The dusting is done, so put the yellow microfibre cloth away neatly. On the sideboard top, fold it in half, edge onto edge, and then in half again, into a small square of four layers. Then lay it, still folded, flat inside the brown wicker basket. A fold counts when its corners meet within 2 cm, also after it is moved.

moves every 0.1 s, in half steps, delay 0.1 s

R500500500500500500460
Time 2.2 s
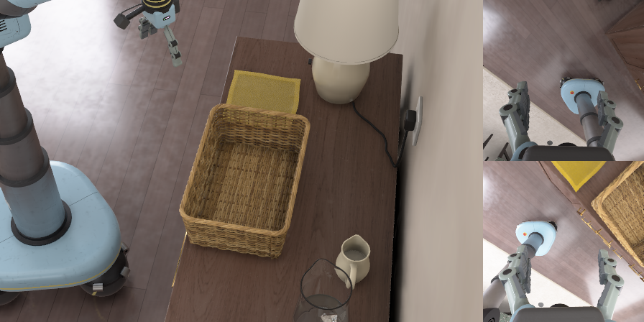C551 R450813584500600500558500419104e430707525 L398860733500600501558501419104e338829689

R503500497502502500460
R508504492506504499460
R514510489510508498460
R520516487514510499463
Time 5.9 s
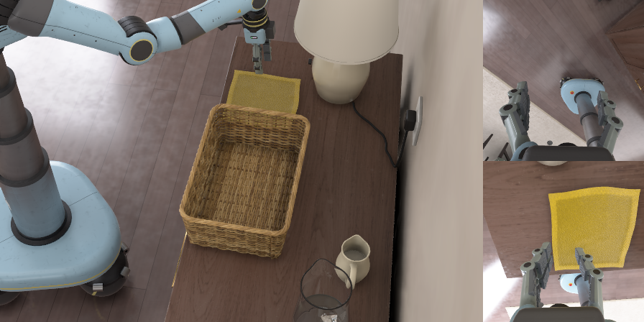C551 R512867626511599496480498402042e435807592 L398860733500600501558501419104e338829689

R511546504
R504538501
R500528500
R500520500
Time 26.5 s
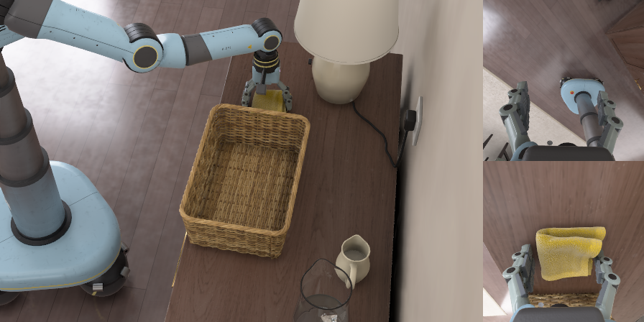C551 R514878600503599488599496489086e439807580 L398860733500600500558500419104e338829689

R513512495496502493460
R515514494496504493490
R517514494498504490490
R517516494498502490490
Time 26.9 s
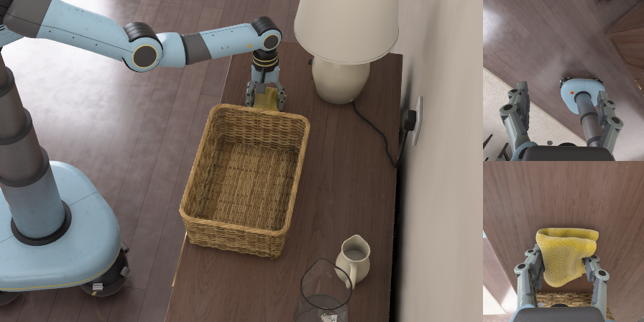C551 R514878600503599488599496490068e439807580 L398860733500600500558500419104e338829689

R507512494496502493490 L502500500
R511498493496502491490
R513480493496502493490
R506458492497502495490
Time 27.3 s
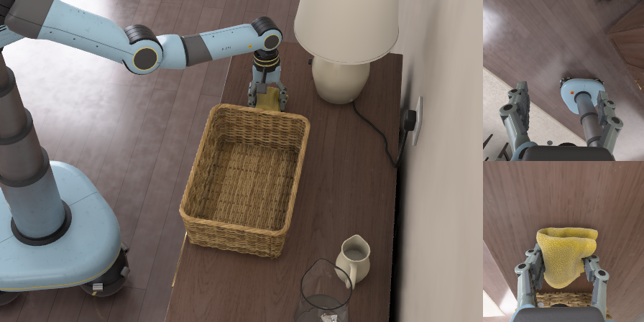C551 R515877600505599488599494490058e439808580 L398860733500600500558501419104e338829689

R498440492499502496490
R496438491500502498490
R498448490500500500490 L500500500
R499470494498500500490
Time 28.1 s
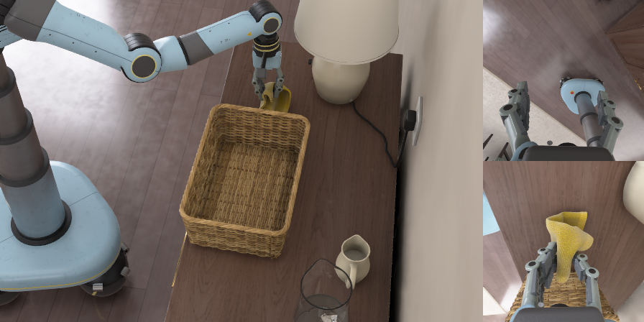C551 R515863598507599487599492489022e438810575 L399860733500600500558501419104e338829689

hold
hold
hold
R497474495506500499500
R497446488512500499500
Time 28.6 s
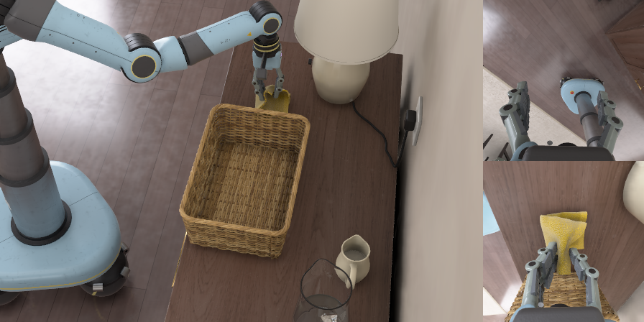C551 R515863598507599487599492489022e438810575 L398860733500600501558501419104e338829689

R496424482518500498500
R494418477520500497500
R491416463520500499500
R487422446519500502500
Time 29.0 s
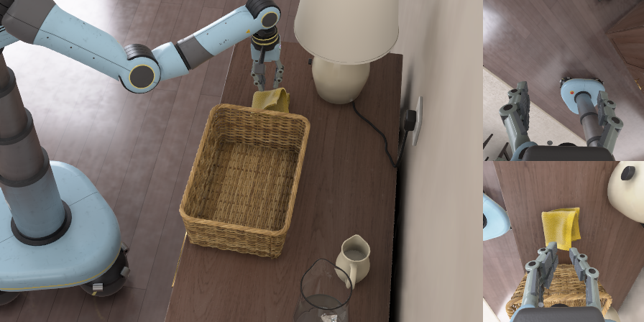C551 R514849595509600498599491488022e438811565 L398860733500600500558501419104e338829689

R483442422516502506500
R480468406511504510500
R478488398507504513500
R477498396507504513500
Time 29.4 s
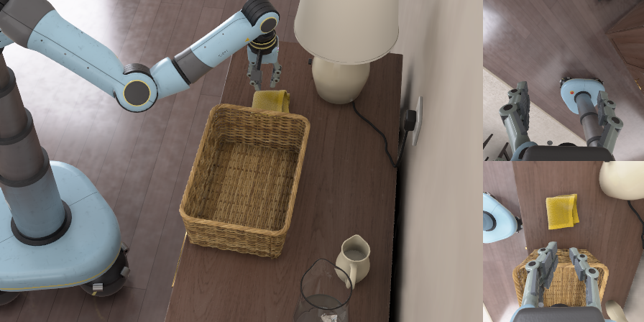C551 R511837580506599509599495486022e439806546 L398860733500600500558500419104e338829689

R477502394507504513500
R477502394505504513500
R477502396505504513500
R477502396505504513500
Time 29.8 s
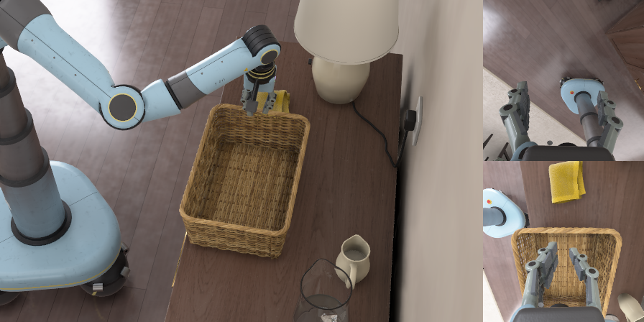C551 R506838556497599514598506483022e434796520 L398860733500600500558500419104e338829689

R477504396505504513500
R478510400505504511500
R481534412499502504500
R483562430489502498500
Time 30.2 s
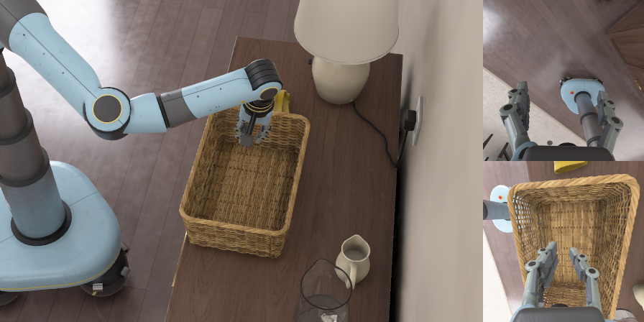C551 R502840535489598518597514480022e429786508 L398860733500600500558500419104e338829689

R488586458481502490500
R494596485475500483500
R498594499478500485500
R499586502485500489500
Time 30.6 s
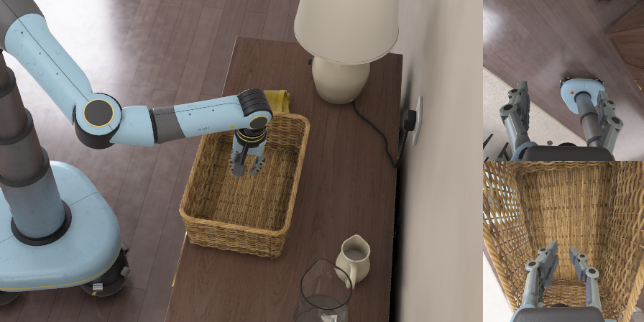C551 R500858527496600504598504479022e424792507 L398860733500600501558501419104e338829689

R500572502
R499560502
R499542502
R499530502
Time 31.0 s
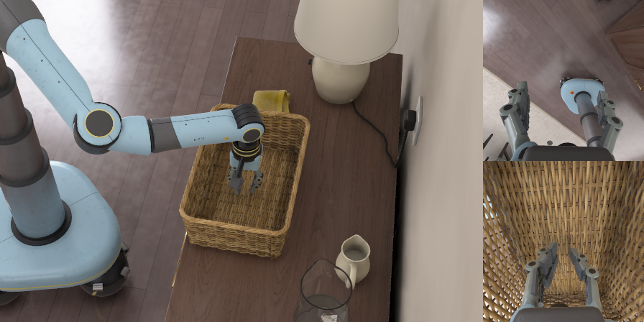C551 R499873527499600500598501478022e423801513 L399860733500600501558501419104e338829689

R500514500
hold
hold
hold
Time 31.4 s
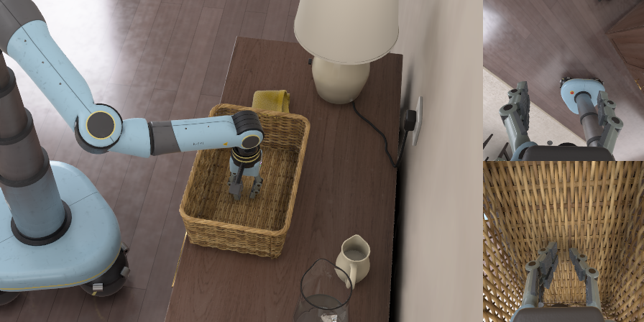C551 R500875527500600500598500478022e423802514 L398860733500600501558501419104e338829689

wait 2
R500476500500500500540
R500450500500500500540
R500424502503500503540
R501412506510500508540
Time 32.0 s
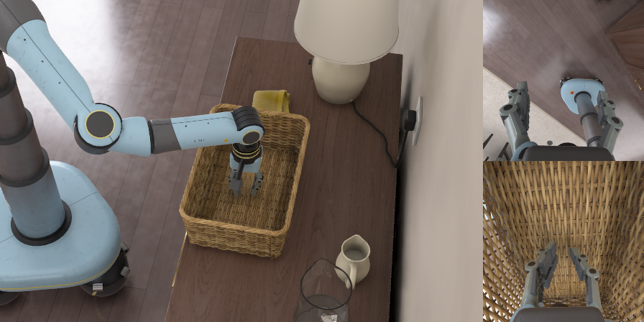C551 R500871527500600500598500478029e423799511 L398860733500600501558501419104e338829689

R502402510519500512540
R504398518525500517540
R508406541522500513535
R514426567514498509500
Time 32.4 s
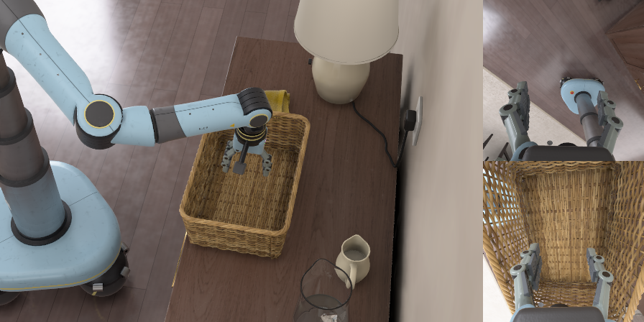C551 R500851530492599511597510479083e427789507 L398860733500600501558501419104e338829689

R519456588506496499500
R522478602498496492500
R524492607495496489500
R524496607495496489500
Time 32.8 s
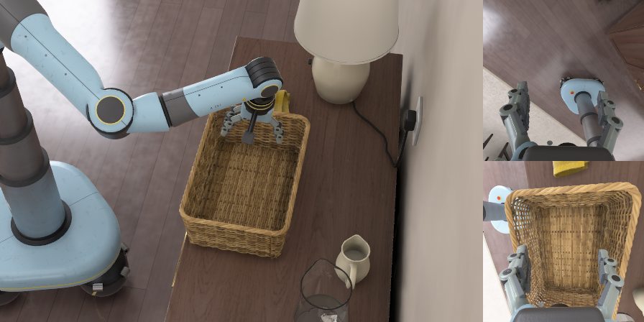C551 R504840549492599515598510482104e434796521 L398860733500600501558501419104e338829689

R523498606495496487500
R523496606495496487500
R523496606495496487500
R523498604493496487500
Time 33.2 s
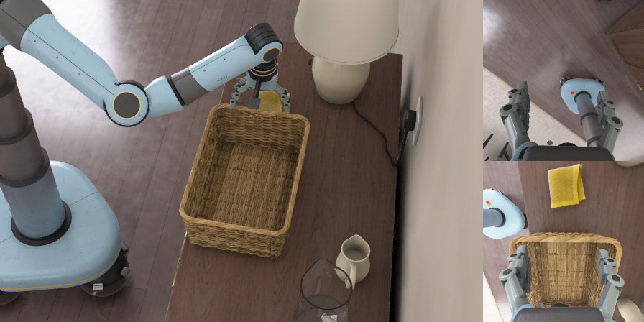C551 R510840571501599511599501484104e438805540 L398860733500600501558501419104e338829689

R522508602493496487500
R521524598493496489500
R517550580491498496500
R512572559486500503500
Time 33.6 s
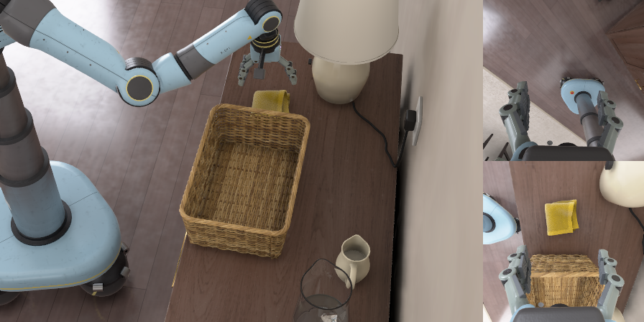C551 R514842589508599507599493487104e439808556 L398860733500600501558501419104e338829689

R506582535485500506500
R503580520487500505500
R500566510489500505500
R499548506493500504500
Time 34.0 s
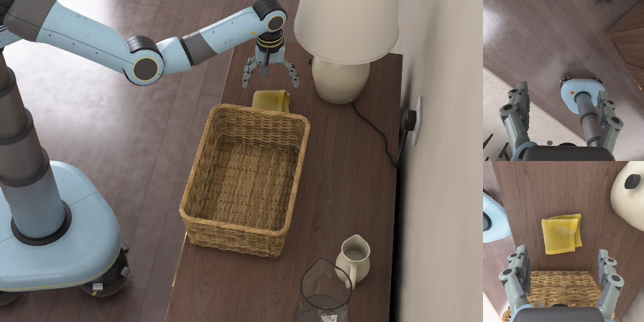C551 R516857599504600497599496488104e440808572 L398860733500600501558501419104e338829689

R500526502496500501500
hold
hold
hold
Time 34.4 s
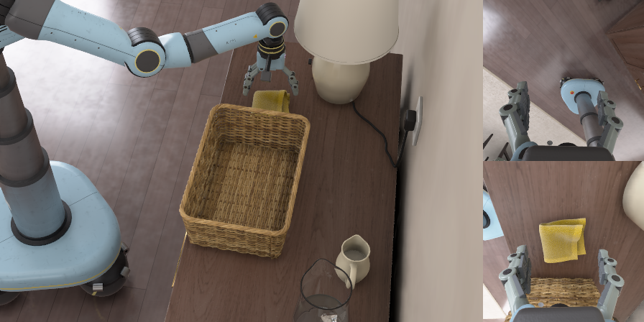C551 R516864600502600494599497488104e440807576 L398860733500600501558501419104e338829689

hold
R501516496499500502500
R502532491497500505500
R500542492495500503500
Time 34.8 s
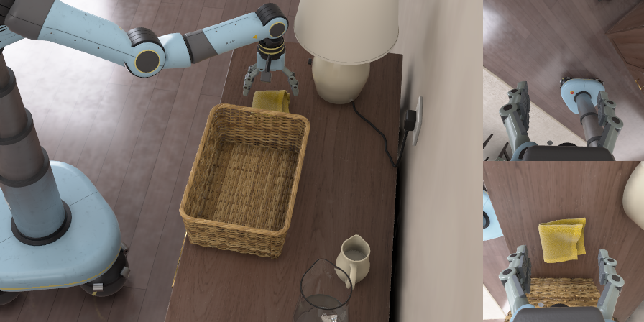C551 R516865599502600493599498488104e441806576 L398860733500600501558501419104e338829689

R501544494497500503500
R499542496
R498536499
R498528500500500498500
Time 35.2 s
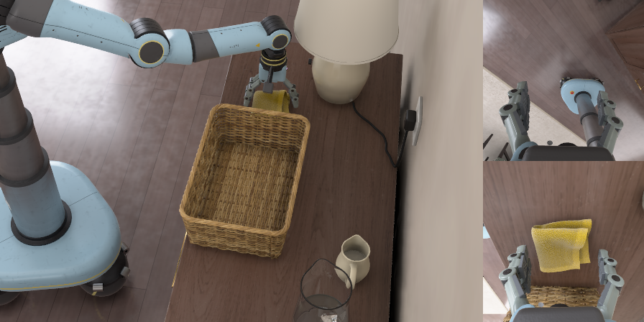C551 R517875598499600491599500488104e443802580 L398860733500600501558501419104e338829689

R498520500
R498510500
hold
R500500500
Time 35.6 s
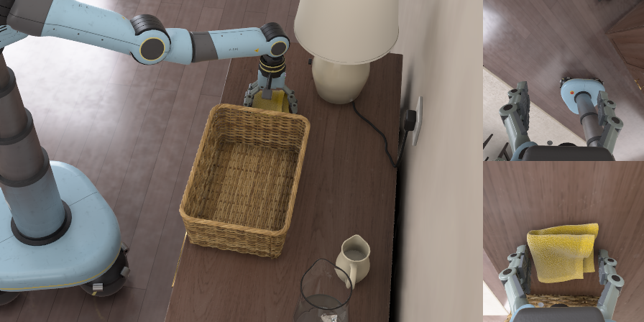C551 R516879598499600491599500488104e443801581 L398860733500600501558501419104e338829689

hold
hold
hold
hold
R500498500500500500482
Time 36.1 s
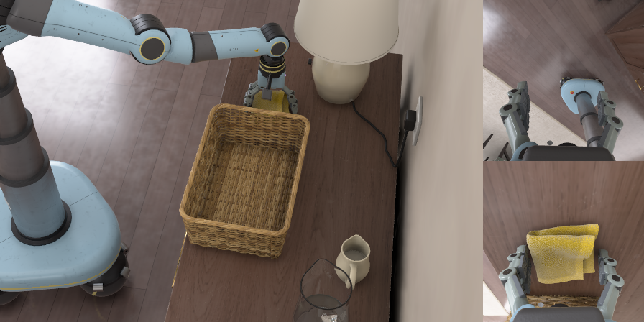C551 R516880598499600491599499488104e443801581 L398860733500600501558501419104e338829689

hold
hold
hold
hold
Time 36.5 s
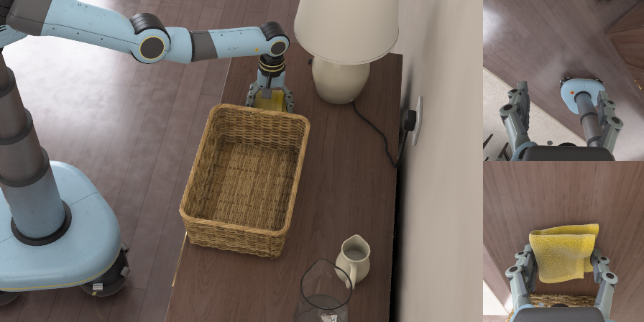C551 R516879598499600491599500488088e443801581 L398860733500600501558500419104e338829689

hold
R503502497500500498497
hold
hold
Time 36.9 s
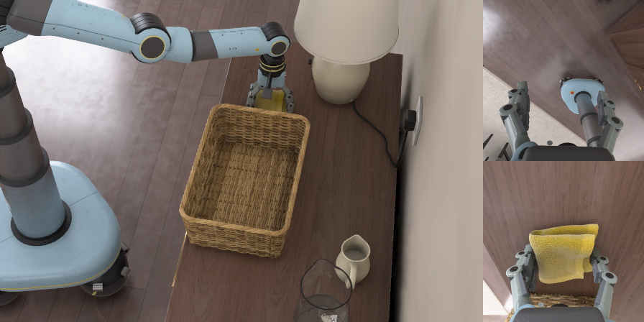C551 R516879598499600492599500488086e443800581 L398860733500600501558501419104e338829689

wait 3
R501502498498502499490
R501500498498502499490
R501500498500500498490
R501502498500500498490
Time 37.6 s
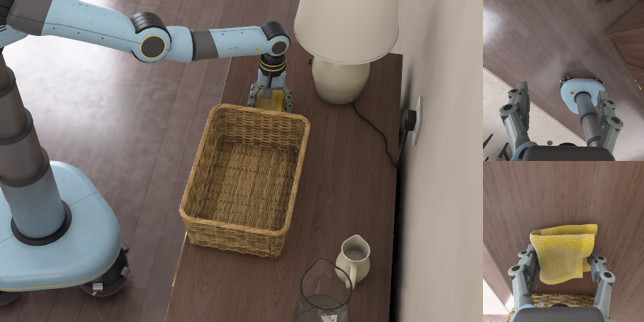C551 R516878598499600491599500488077e443800581 L398860733500600501558501419104e338829689

R501500498500500498490
R503500497500500498490
R501502498500500498490
R501502498500500498490
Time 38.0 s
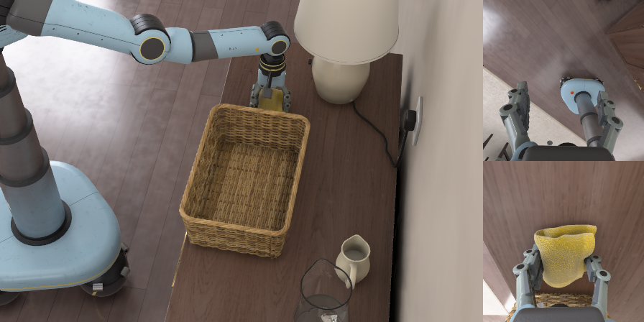C551 R516878598498600492599501488065e443801581 L398860733500600500558501419104e338829689

R501502498498500499490
R503500497498502499490
R504488499500502498490
R502472500500500498490
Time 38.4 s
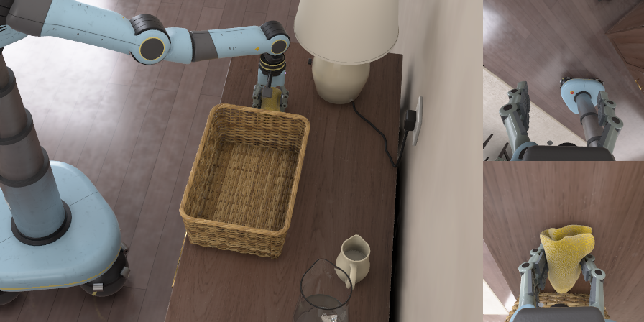C551 R516878598499600491599500488047e443801581 L398860733500600501558501419104e338829689

R499454496500500498490
R497444495499500496490
R496442493499500496490
R496450493499500496490
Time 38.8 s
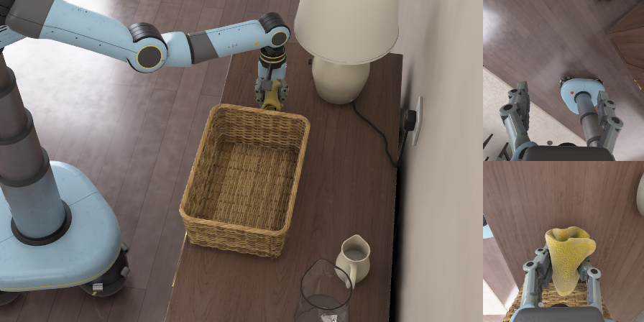C551 R516868597501600491599498488027e440807576 L398860733500600500558501419104e338829689

R499470494
hold
R500498500500500500500
hold
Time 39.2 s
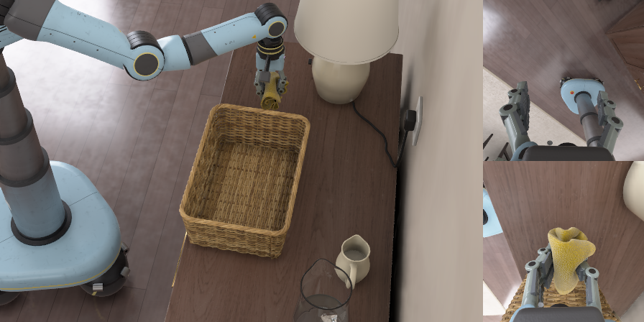C551 R516863597502600490599496488022e440808575 L398860733500600501558501419104e338829689

R500498500500500500508
hold
hold
R497474495505498497500
